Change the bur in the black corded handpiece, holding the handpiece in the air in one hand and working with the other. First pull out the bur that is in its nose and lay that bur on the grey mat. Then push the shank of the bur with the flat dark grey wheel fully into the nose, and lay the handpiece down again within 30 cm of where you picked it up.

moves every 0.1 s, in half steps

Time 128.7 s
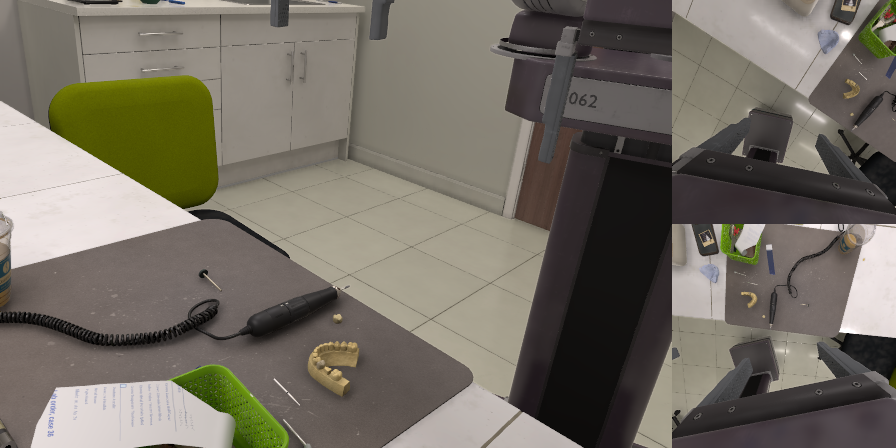C525 R500520416500600500410500544110e553435448 L567541373500600500410500544110e619447400

R504498501500500500460 L502498501500500500460
R502504499500500500460 L497502503503502503460
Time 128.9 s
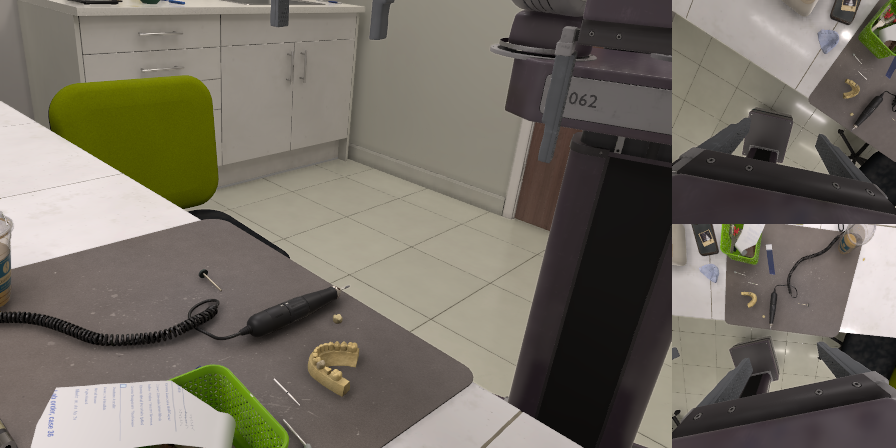C525 R500520417500600500410500544110e553435448 L567541373500600500411500545110e619447400

R501512496500502500460 L492506506506502508460
R500536487500506500460 L471518512517506522460
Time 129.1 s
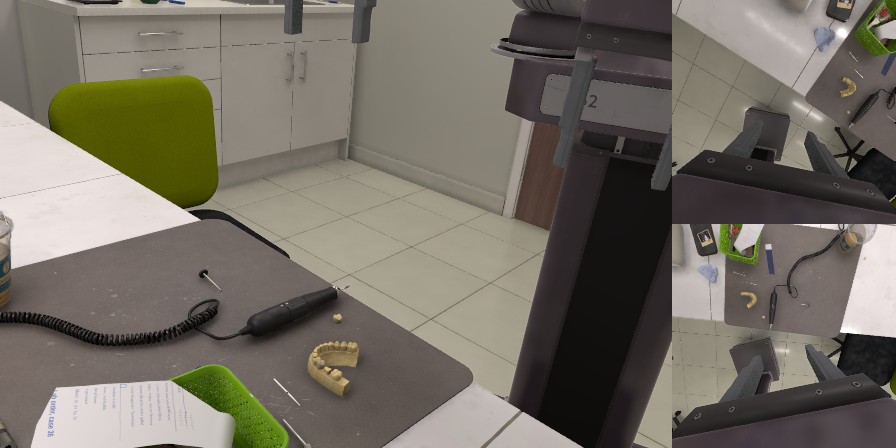C525 R499523416500600500411500545063e552435448 L565542374496600504411494546063e619447399

R497566476500512500476 L444534521530512538472
R493592467500516500500 L421546527538516555500
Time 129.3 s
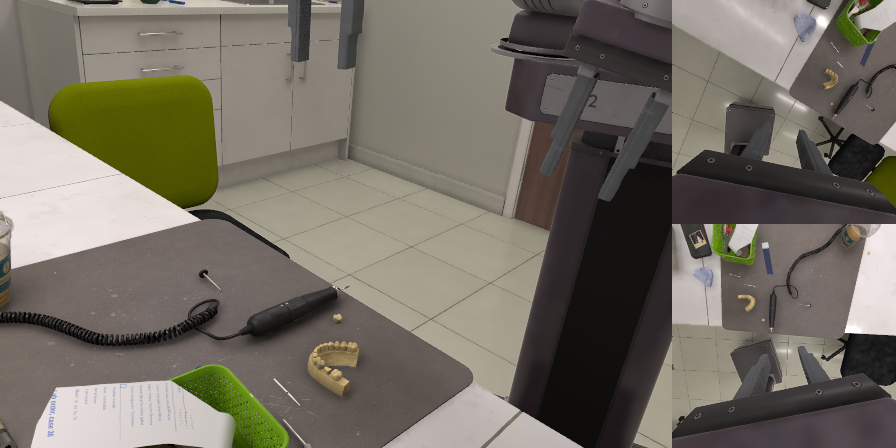C525 R499531413501600500413500550048e549437445 L558547377481597517416475548044e619449396

R491604462499516502500 L408548529538516568500
R491608460499518502500 L405546526533512577500
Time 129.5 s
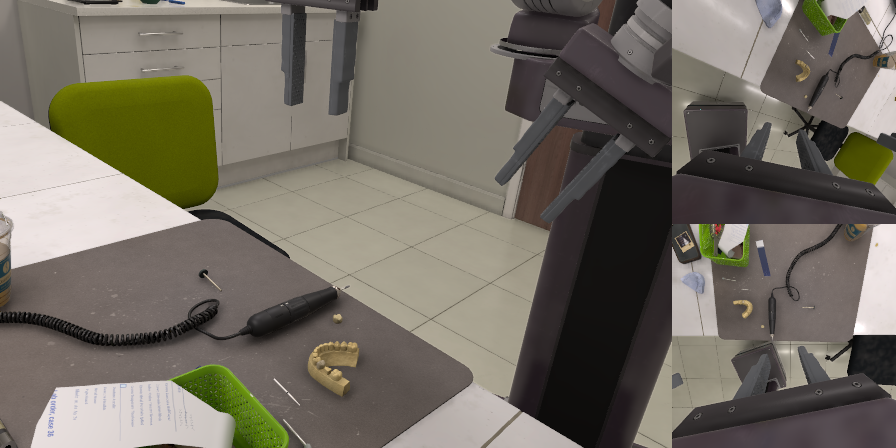C525 R498543409500600501417500555048e544441441 L547552380459586532429448548044e617454390

R492608462498518501500 L408542523527508579500
R492606462498518501500 L408540521520502581500
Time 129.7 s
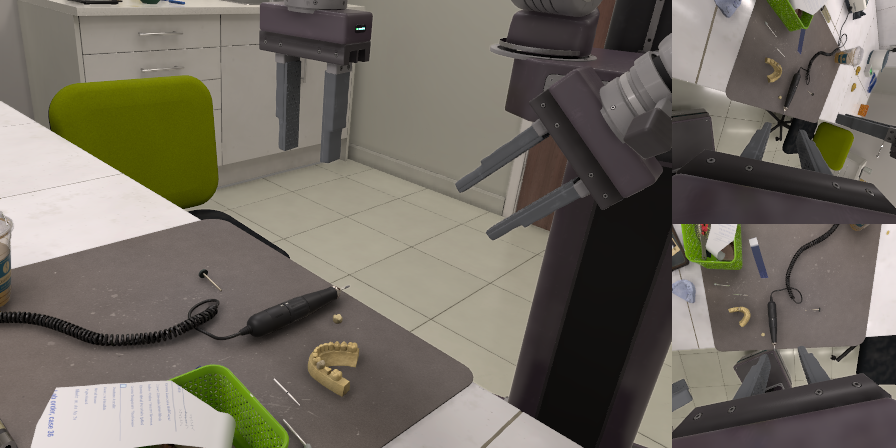C525 R497555404501600501420500561048e539447435 L538557383439568540448427543044e614462384

R491608462499518502500 L407540518514496586500
R491610462499518502500 L406540514510488586500
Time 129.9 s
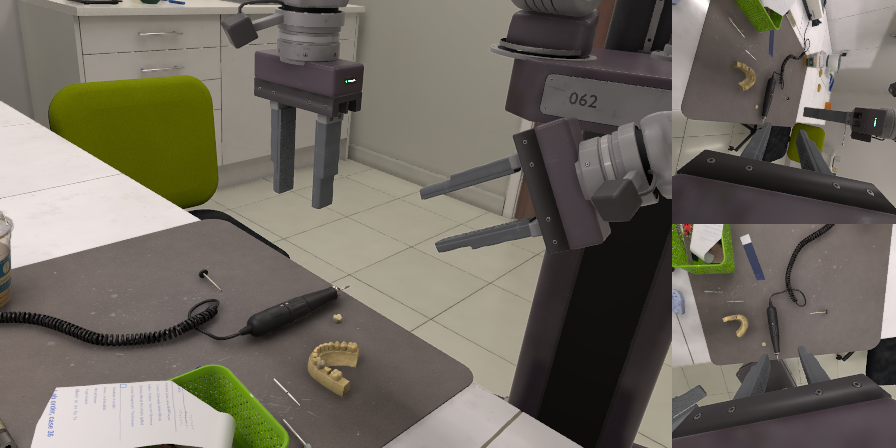C525 R495567400501600501425500566048e534454430 L527562385421544542472412538044e610474379

R491610462498518501500 L409538510506480583500
R491594466498516501500 L426532509503476574500
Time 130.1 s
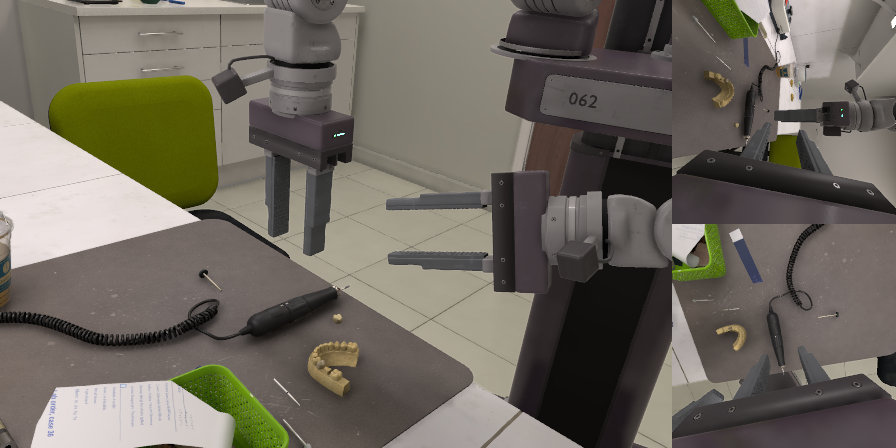C525 R494579396501600501429500571048e530463425 L517566386409519537495407535044e605492378

R495570475498512501500 L450526508500478556500
R498542485498508501500 L471514506500484535500
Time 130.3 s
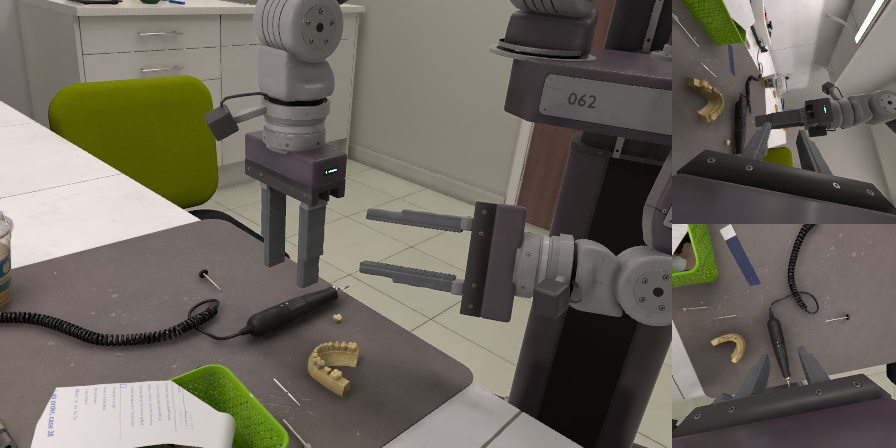C525 R494585394501600501432500573048e528470422 L512569386405503530509407536044e602508381

R500518494 L491504503501492517500
L499498502500496506500
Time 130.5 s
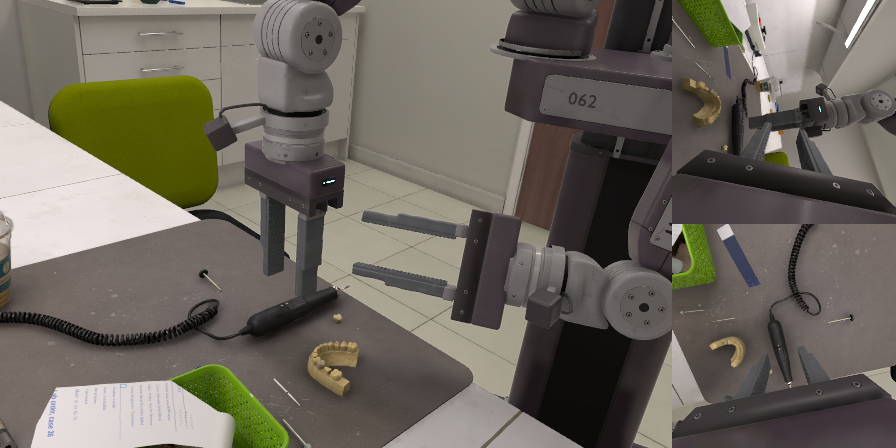C525 R493587393501600500433500574048e527472421 L512569387404498528512407535044e602514383

R502498501499500502500
hold
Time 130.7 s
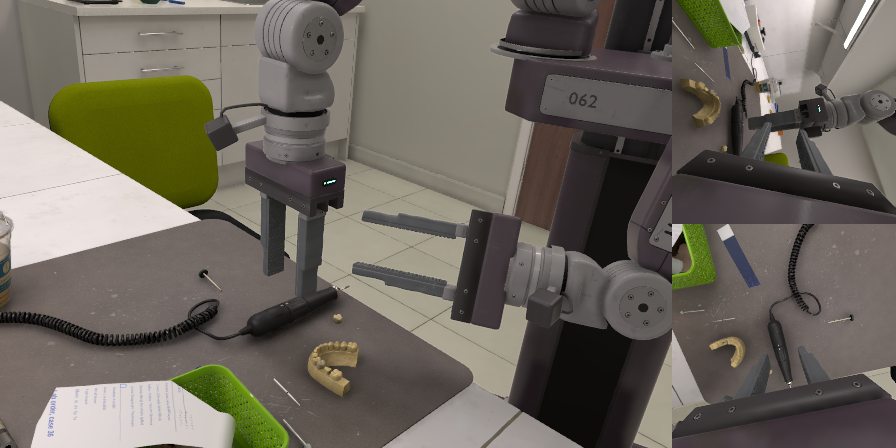C525 R493587393500600500433500574048e527472421 L512569387404498528512407536044e602514383

hold
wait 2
R504496501 L504496501
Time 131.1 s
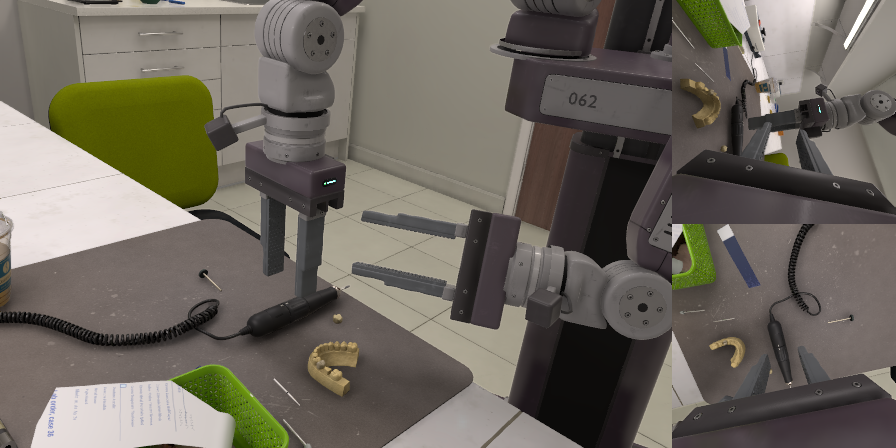C525 R493587393500600500433500574048e527472421 L512569387404498528512407536044e602514384

R504494501 L506496502
hold
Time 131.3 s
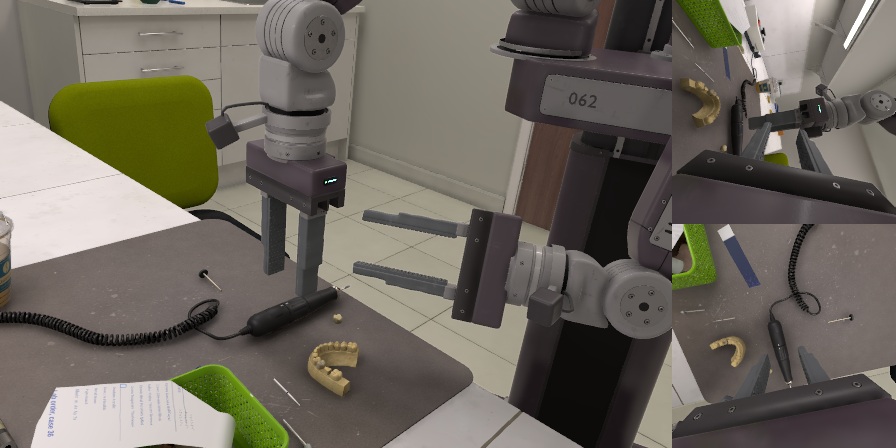C525 R493586393500600500433500574048e527471421 L512569387404498528512407536044e602514383

hold
hold
R507516498500500500490
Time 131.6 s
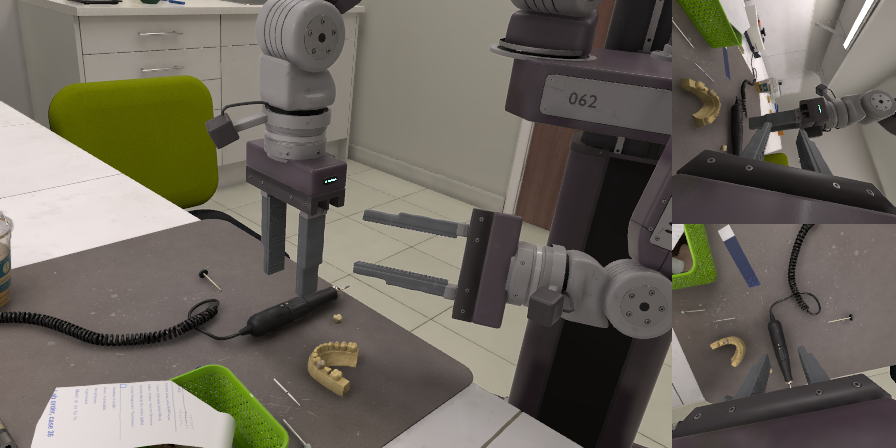C525 R493586393500600500433500574048e527471421 L512569387404498528512407536044e602513383

R511534497
R511544497500498500500
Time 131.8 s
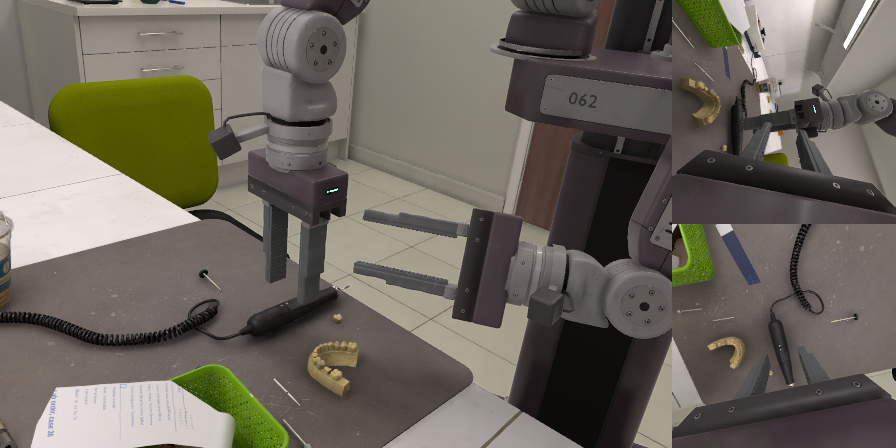C525 R494590393500600500433500574044e527474420 L512569387404498528512407536044e602513383

R509546498
R504534499
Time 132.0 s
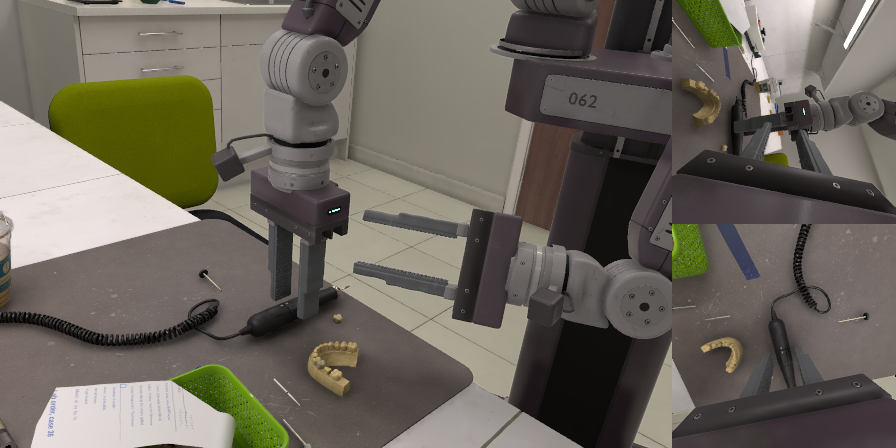C525 R495595393500600500432500573038e526478419 L512569387404498528512407536044e602513383

R504518501
R502506501
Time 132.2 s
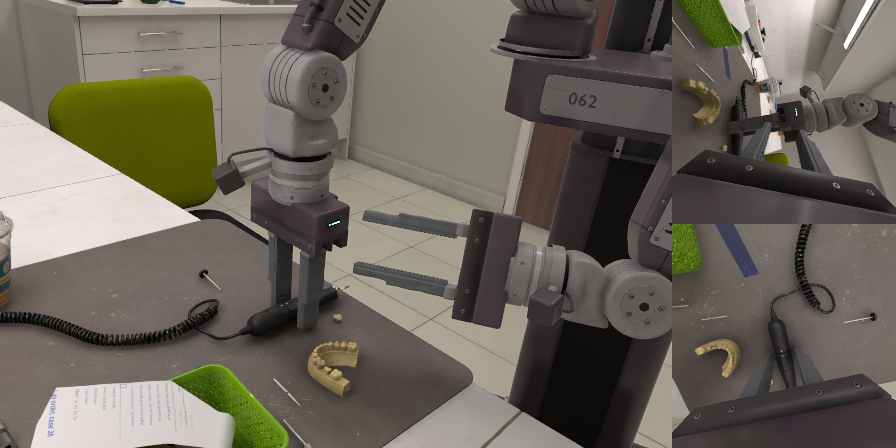C525 R495598393500600500432500573038e525480418 L512569387404498528512407536044e602513383

R502500501
hold
R502498501500500500462
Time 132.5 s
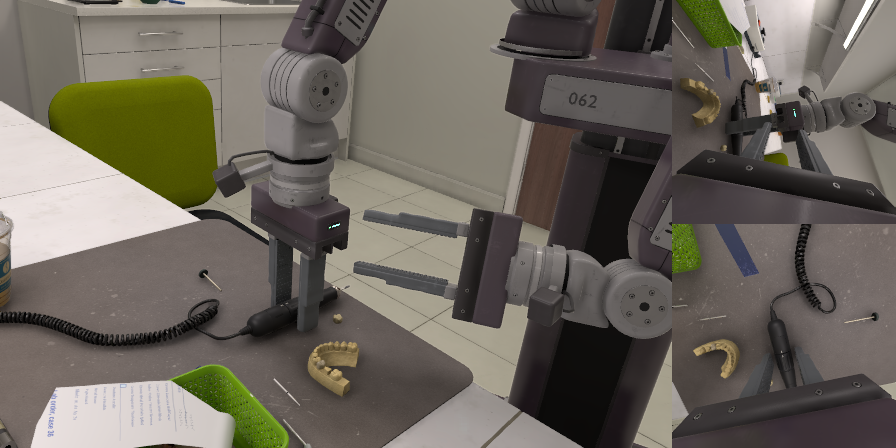C525 R495598393500600500432500573038e525480418 L512569387404498528512407536044e602513383

hold
hold
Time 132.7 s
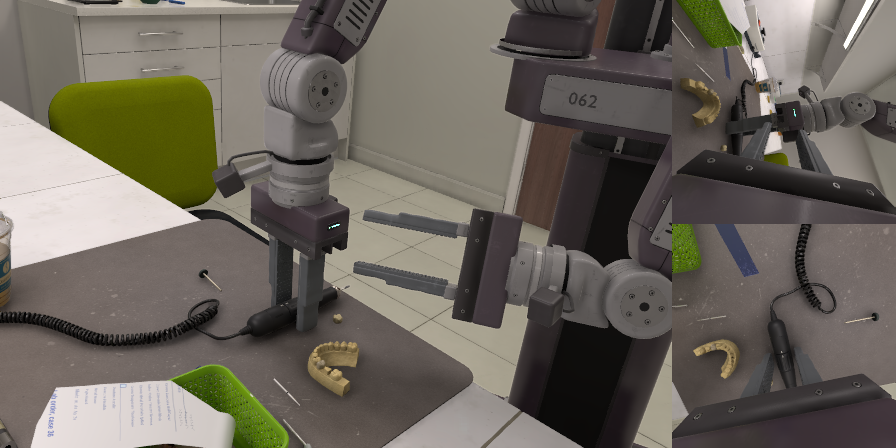C525 R495598393501600500432500573025e525480418 L512569387404498528512407536044e602513383

hold
hold
hold
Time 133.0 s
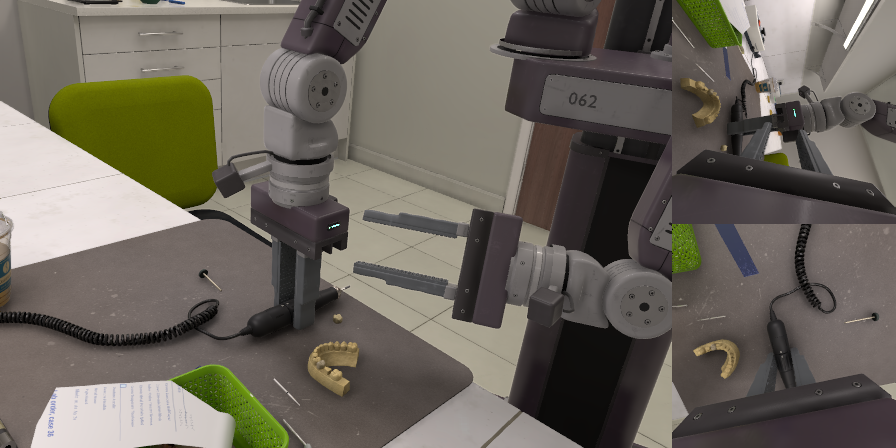C525 R495598392501600500432500573025e525480418 L512569387404498528512407536044e602513383

R501482502500496500500 L502496501496500505500
R501466502500490500500 L502496501491502510500
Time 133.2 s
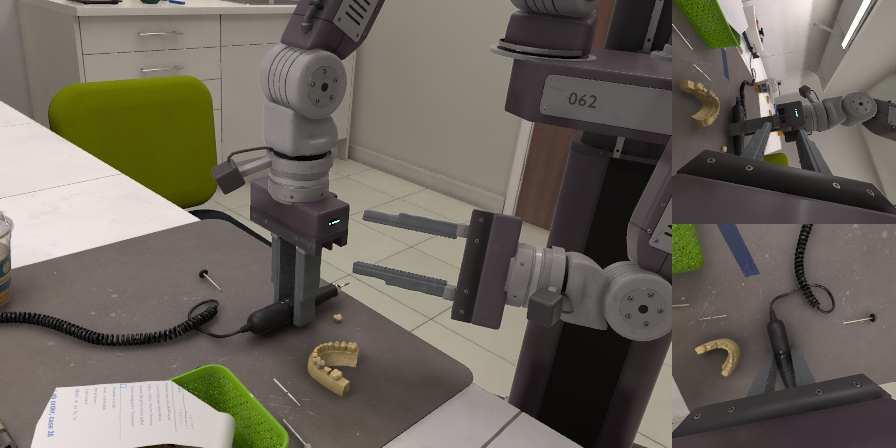C525 R495596393500600500430500572026e525479419 L512569387404496528514408537044e602514383

R503450503497474497500 L503496503491502508500
R503442505494456492500 L506496502494500505500
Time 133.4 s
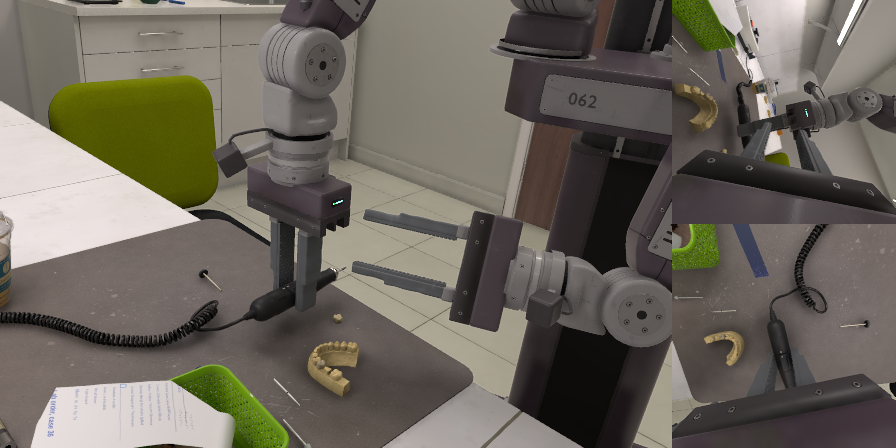C525 R495591393502600499422503563026e526475420 L512569387404495529517410540044e603516383

R502448507493442489500 L504496501
R502462509493436488500
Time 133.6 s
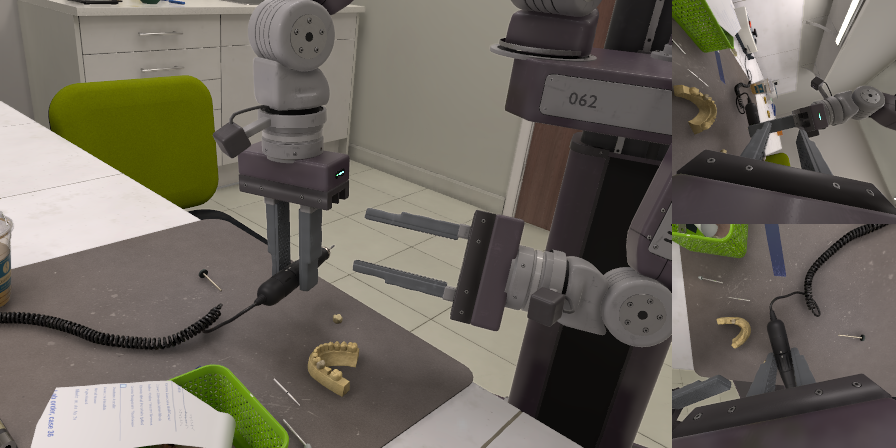C525 R495586394507600497411508544026e526472422 L512568387404494529517410541044e603516383

R502470509491432487500
R500470508491432489500
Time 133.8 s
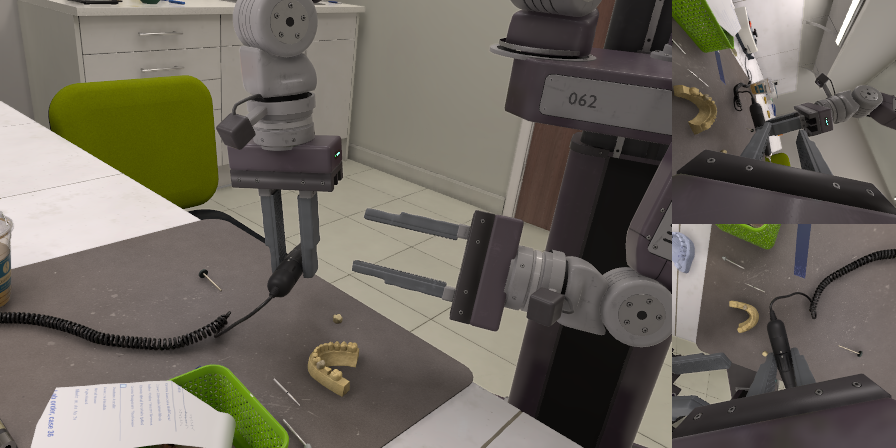C525 R495583394513599496403513520026e525472424 L512569387404494529517410541044e603516384

R502468509491432489500
R502468509491432489500
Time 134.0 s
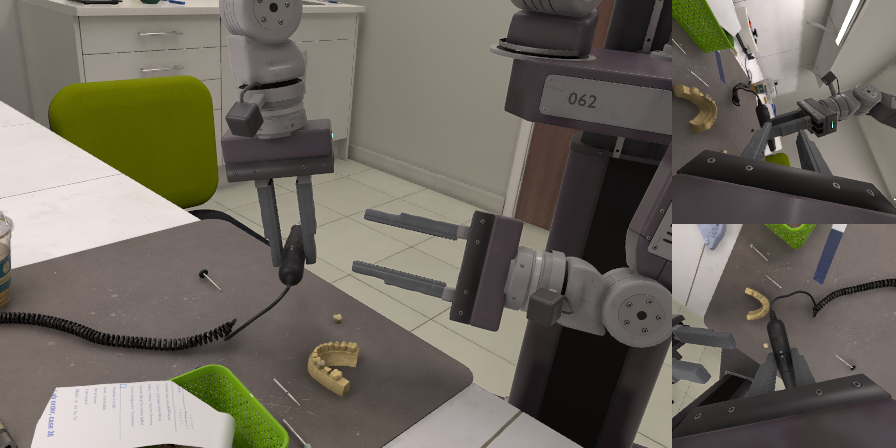C525 R495580395518598497402518494026e524472425 L512569387404495529517410541044e603516383

R501470511491432489500
R503470511491430489500 L499498502
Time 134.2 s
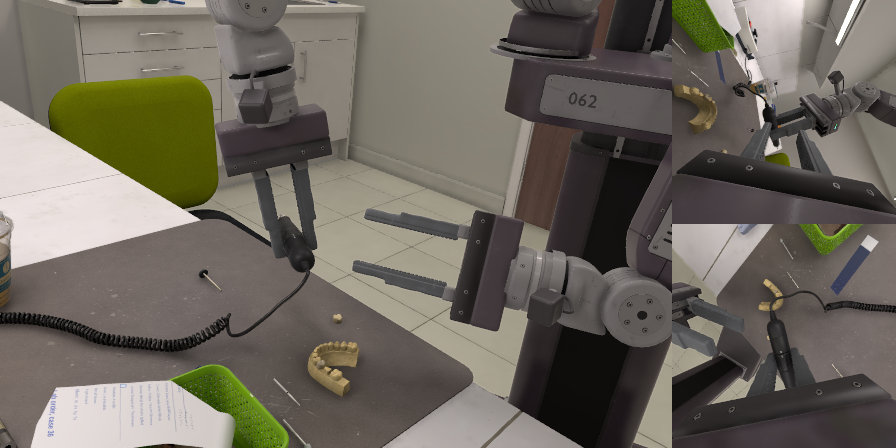C525 R495577396523597499407521469026e523473426 L512569387404494529517410541044e603516383

R503468511491432487500 L490494505
R501470511493436489500 L478492510
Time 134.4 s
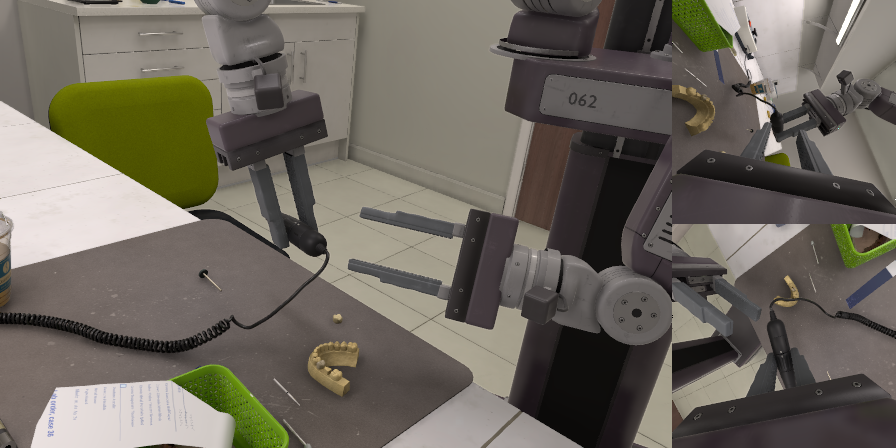C525 R495574397527596502419524447026e522474426 L510568387404495529517410541044e602516384

R499476510494448492500 L468488516
R502482509495462494500 L463488518
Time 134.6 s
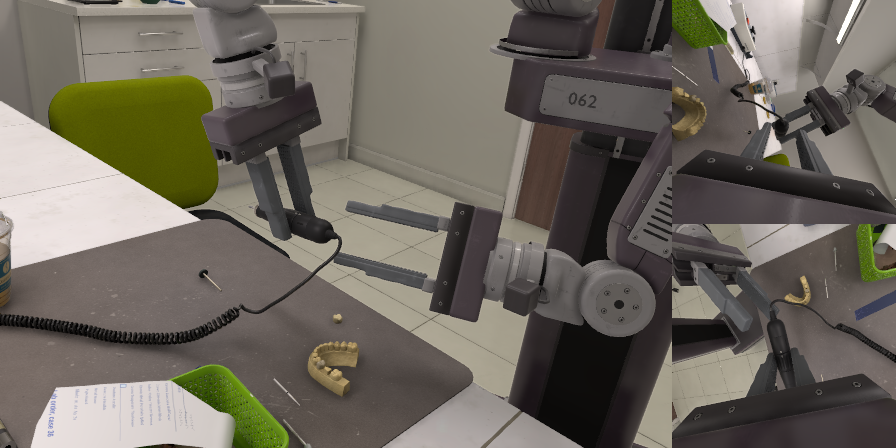C525 R494572398529596505430525433026e521476426 L506567389404494529517410541044e601517386

R503488505497480495500 L475492513
R504494501499492498500
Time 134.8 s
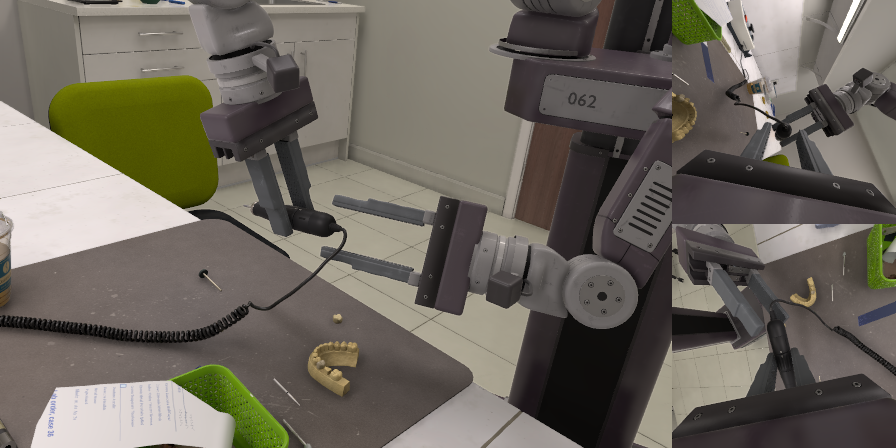C525 R494571399530595506435525428026e521476426 L503567390404494529517410541044e601518388

hold
hold
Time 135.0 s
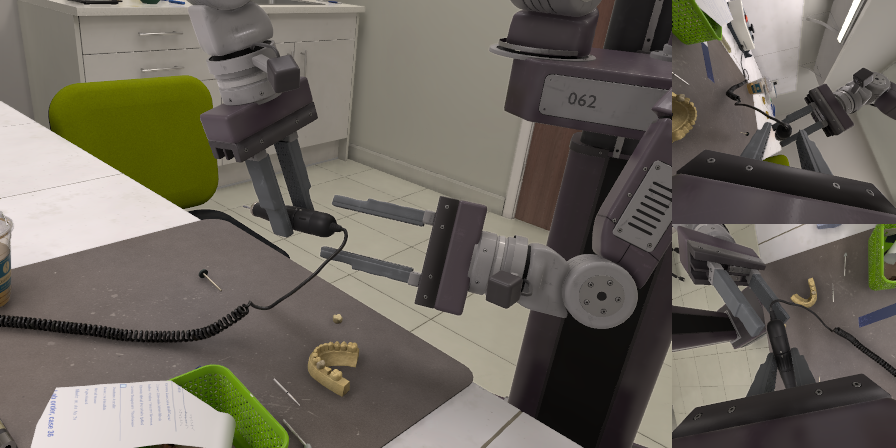C525 R494571399530595506435525428026e521477426 L503567390404494529517410541044e600518388

hold
hold
L497496503500500500494
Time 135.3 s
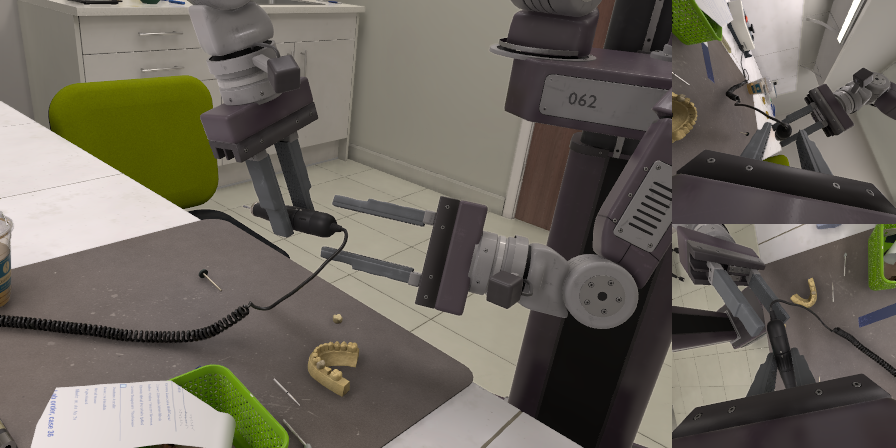C525 R494571399530595506435525428026e521477426 L504567390404494529517410541044e600518388

L488496505
L476496510498502499500
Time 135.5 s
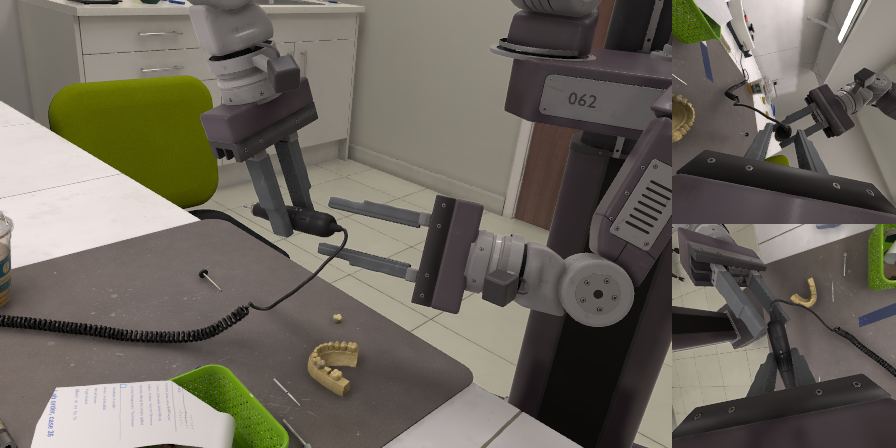C525 R494571399530595506435525428026e521477426 L502567390404495529517410541038e600518389

L467496511
L474498511
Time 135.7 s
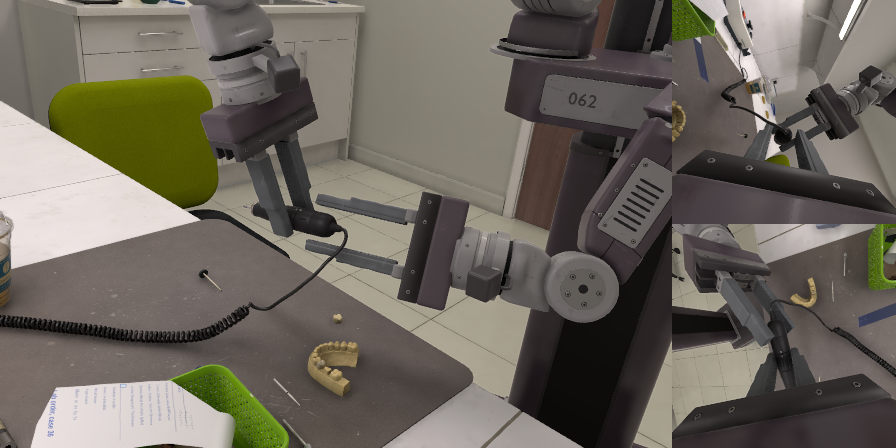C525 R494571399530595506435525428026e521477426 L498566392405495530517410541038e600521390

L486496506499500502500
hold
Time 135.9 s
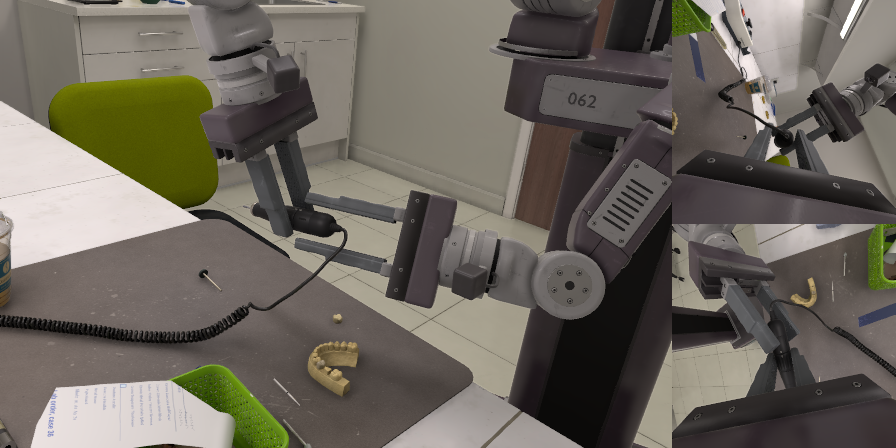C525 R494571399530595506435525428026e521477426 L496566392405495530518411541038e601523391

hold
hold
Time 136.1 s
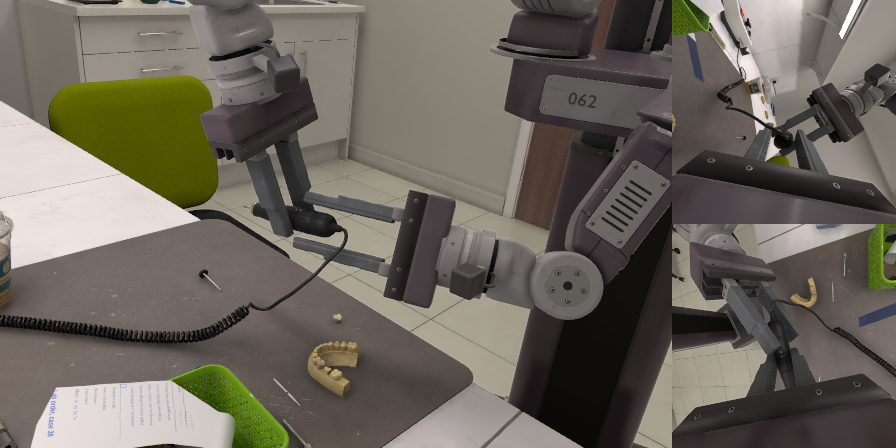C525 R494571399530595506435525428026e521477426 L496566392405494530518411541038e601524391

L502498501500500500462
hold
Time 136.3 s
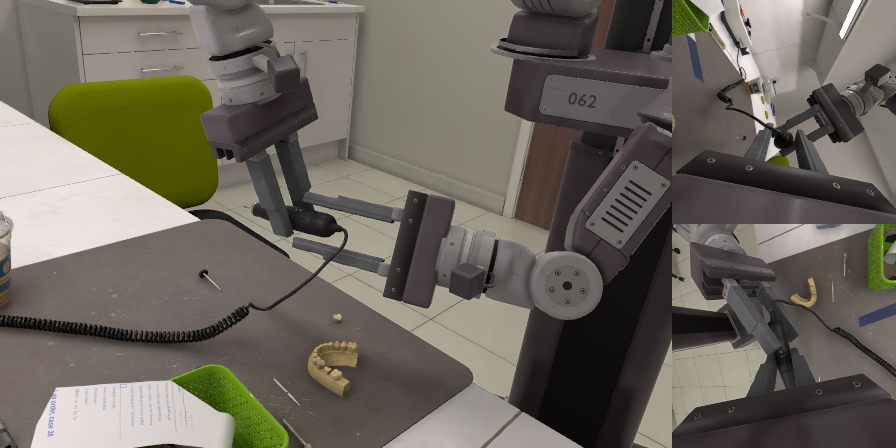C525 R494571399530595506435525428026e521477426 L496566392405495530518411541038e601524391

hold
L504496501
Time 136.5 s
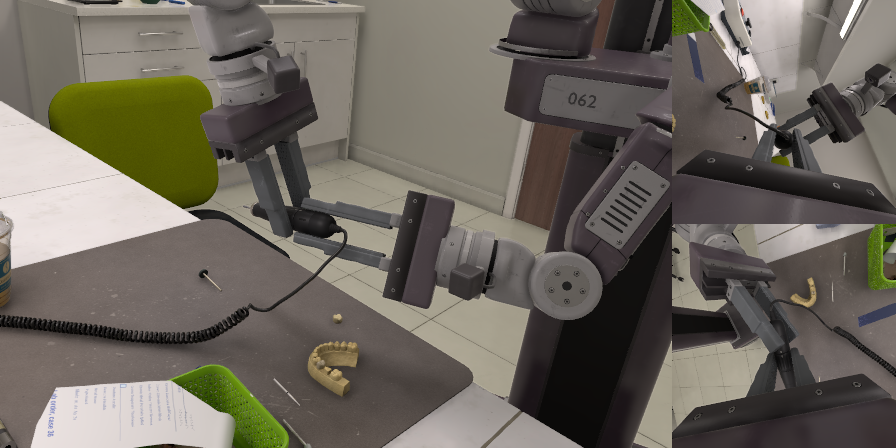C525 R494571399530595506435525428026e521477426 L496566392405495530518411541026e601524391

hold
hold
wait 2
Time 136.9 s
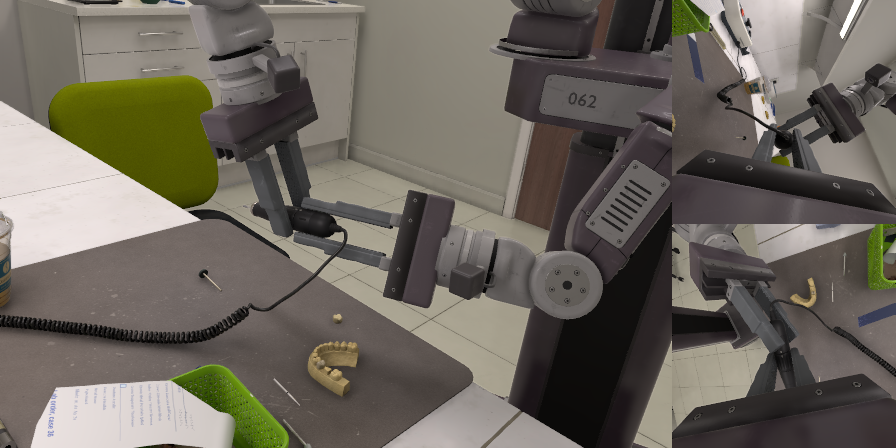C525 R494571399530595506435525428026e521477426 L496566392405495530518411541026e601524391

R502496501495500503500 L504498501504498495500
R502496501489502509500 L504498501509496490500
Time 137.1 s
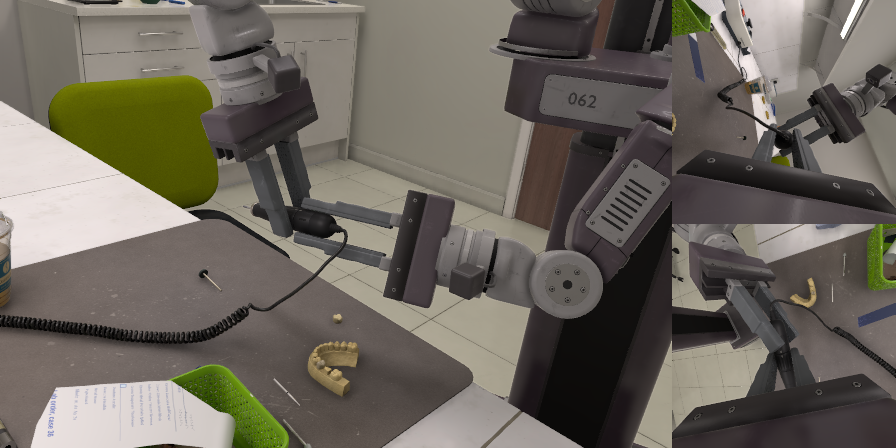C525 R494571398530595505435524428026e521476426 L496566392404496529516410540026e600522391

R500496500482504518500 L504500501518496482500
R501496498477506522500 L504500501526494474500
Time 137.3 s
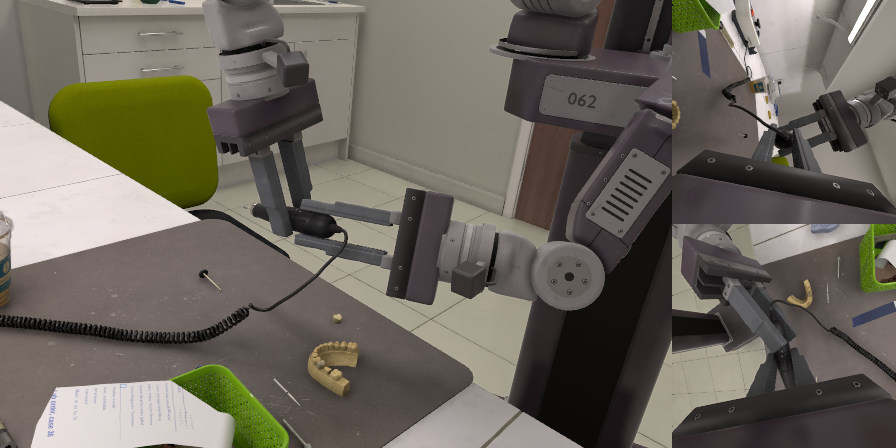C525 R494572398524597499433516428026e523470428 L496567392404500528510407535026e599518391

R501494498476506526500 L504500501529492471500
R501494498474506526500 L504500501529492471500
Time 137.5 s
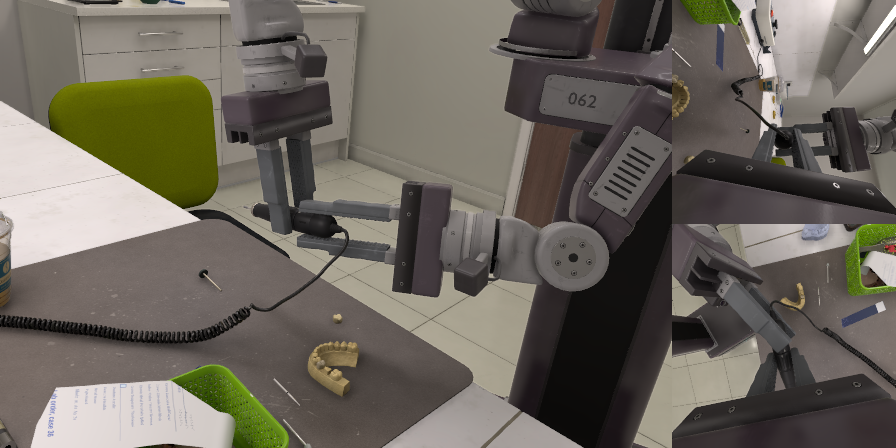C525 R494571398514598489430502429026e526462431 L496567392403507525499403525026e597512391

R499496496474508526500 L504502501529492471500
R499496496476508524500 L503502503527492473500
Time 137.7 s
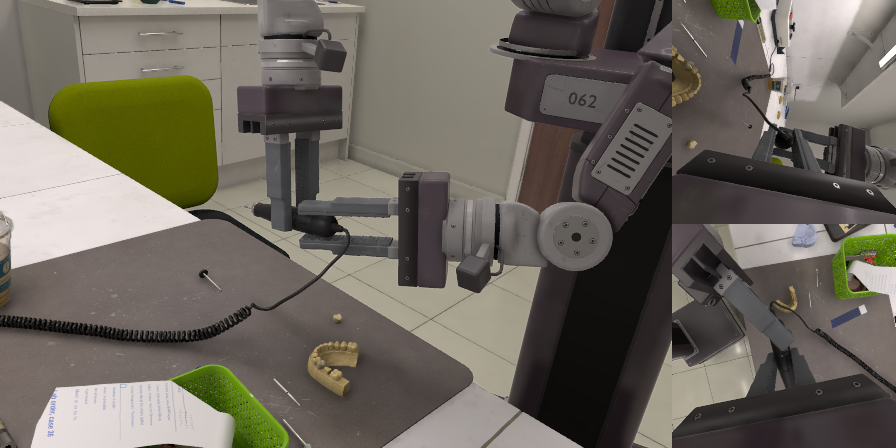C525 R494571398504598479429488431026e528457434 L496568392404515524488402514026e597506391

R499494498482506520500 L503500503521494479500
R499496502488504513500 L501498504513496485500
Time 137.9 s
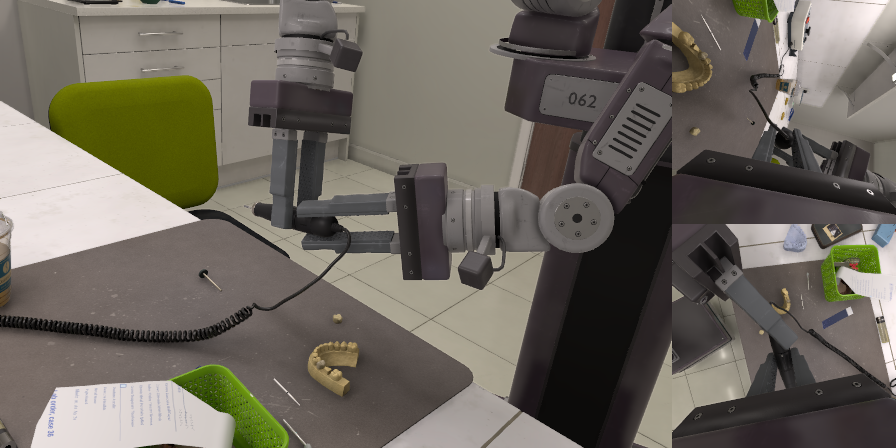C525 R494571398496596471428478434026e530454436 L496568392405521523479402505026e596502392

L501500502507498492500
hold
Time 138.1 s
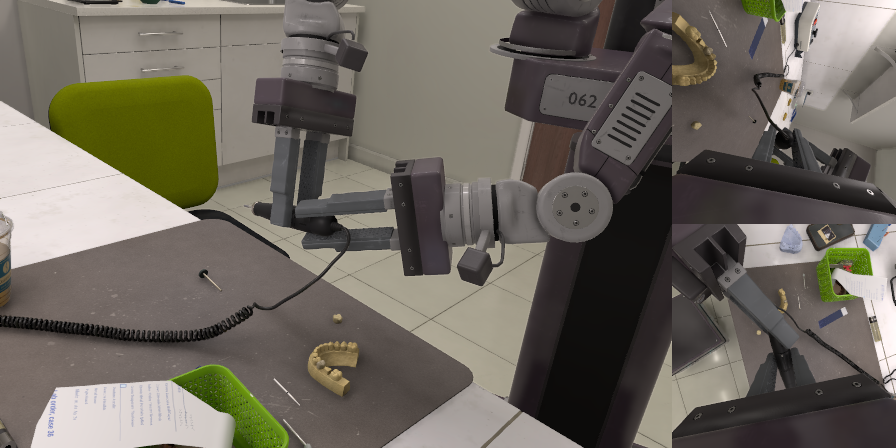C525 R493571398494595469428474435026e530454437 L496568392406524523476403502026e596501392

hold
hold
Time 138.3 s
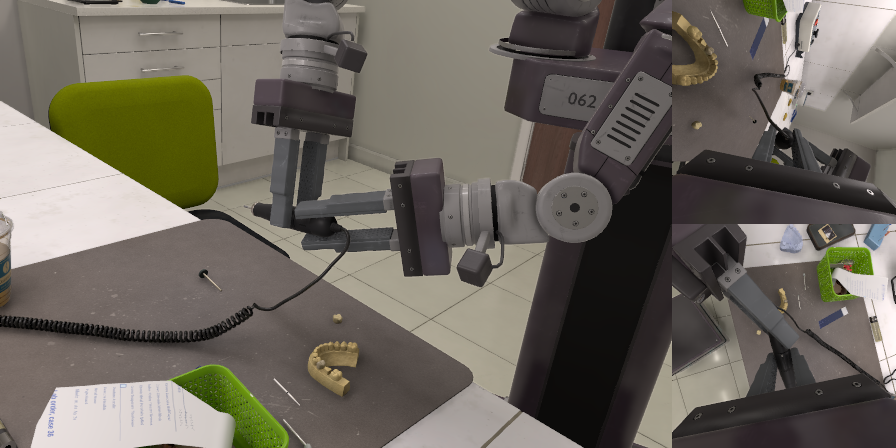C525 R493571398494595469428475435026e530454437 L496568392406524523476403502026e596501392

R502496501499502502500
L503496503
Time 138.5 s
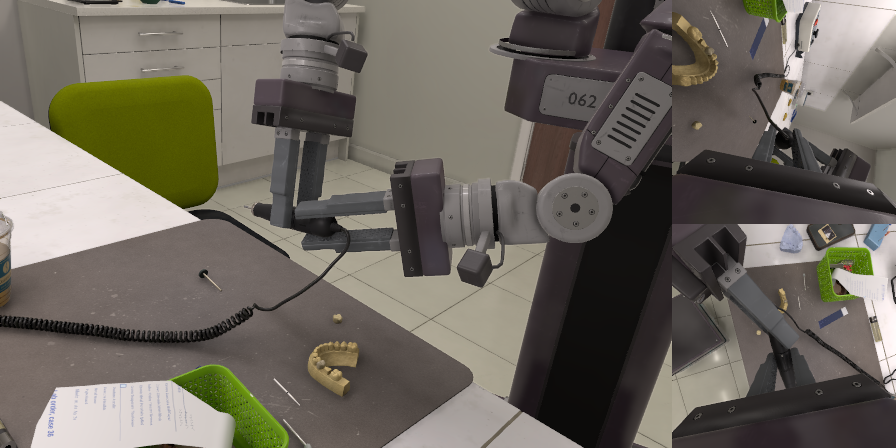C525 R493571398494595469428475435026e530454437 L496568392406524523476403502026e596501392

R502498501501500502511
hold
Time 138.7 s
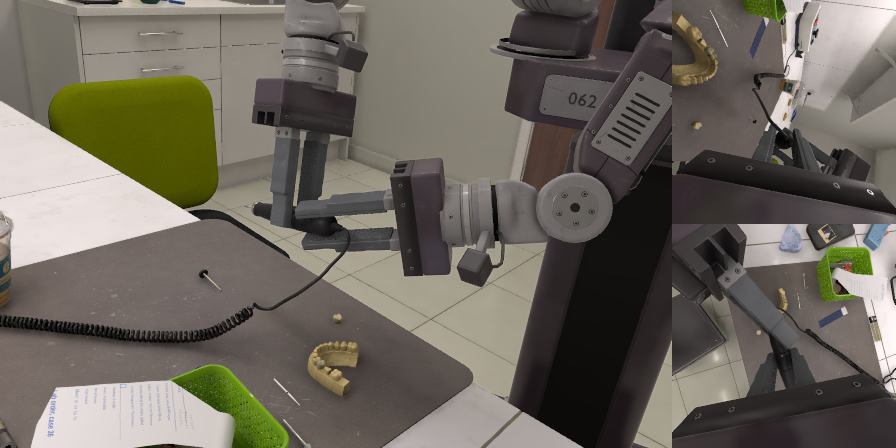C525 R493571398494595469428474435026e530454437 L496568392406524523476403502026e596501392

hold
hold
hold
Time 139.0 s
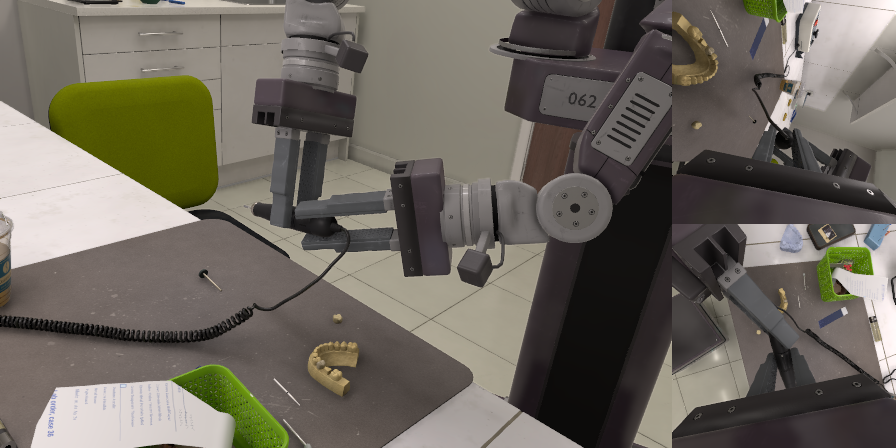C525 R493571398494595470429475435026e530454436 L496568392406524523476403502026e596501392

hold
hold
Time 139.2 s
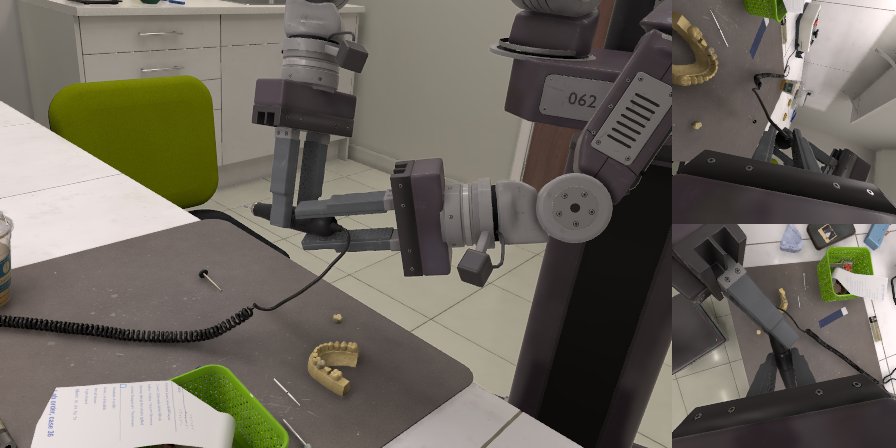C525 R493571398494595470429474435037e530454436 L496568392406524523476403502026e596501392

hold
R499498504500500500500
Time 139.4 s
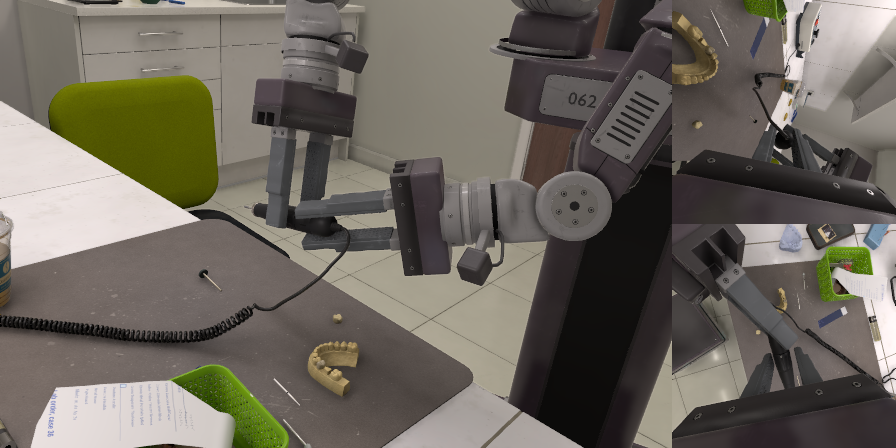C525 R493571398493595470429474435037e530454436 L496568392406525523475403502026e596501392

R492500512501500498500
R477502529504500495500
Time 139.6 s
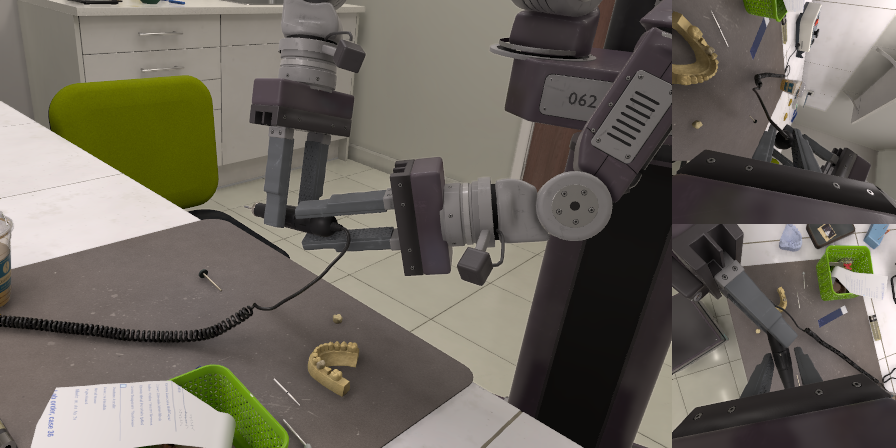C525 R492571399494595470429475435037e529454437 L496568392406525523475403502026e596501392

R457504548507498492500
R446508561509498490500
